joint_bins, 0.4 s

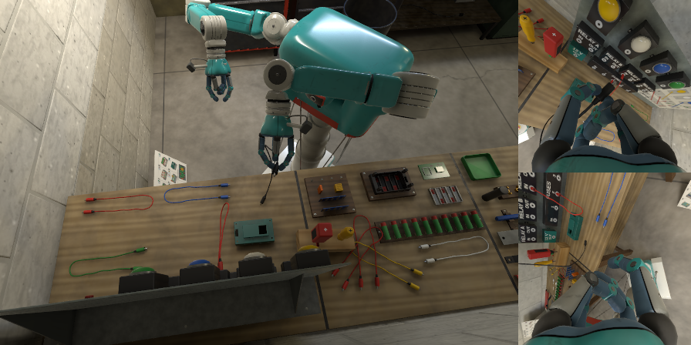R joints 51 81 -17 133 -84 75 44, 400 -241 1129, 46 44 -78, -78 -22 -58, 0, tips 0 22 80, 15 0 123, 0 -7 98, -15 0 123. L joints 133 31 -98 78 -91 96 102, 538 95 1256, 60 45 -66, 53 40 75, 0, tips 0 -22 80, 15 0 125, 0 7 98, -6 0 120. Torso joints 443. Base. Camera 797 249 1860, -33 -26 -91, -64 77 1

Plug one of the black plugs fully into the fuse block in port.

128 128 128 128 128 128 128 0 128 128 128 128 128 128 128 128 128 128 128 128 102 118 122 116 125 115 137 0 128 128 128 128 128 128 128 128 128 128 128 128 128 128 128 128
